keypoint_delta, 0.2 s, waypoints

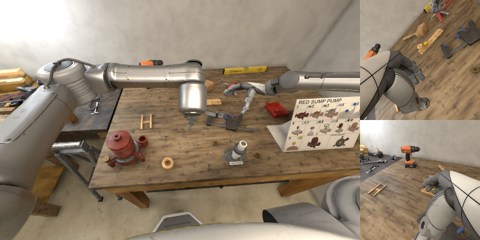R 255 426 482, -59 79 -18, -31 -1 95, 104, tips 8 -18 128, 25 121 130, 6 121 130, -12 122 126. L 48 442 366, -8 100 -3, -13 -4 -99, 39, tips 14 -23 134, 26 -79 135, 7 -79 135, -11 -43 71. Base. Camera 690, 0 76 65, 100 0 0

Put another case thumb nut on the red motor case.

R500500500t500500500i500500500m500500500 L543534505487501511503498508t500500500i500500500m500500500r500500500 B500500500
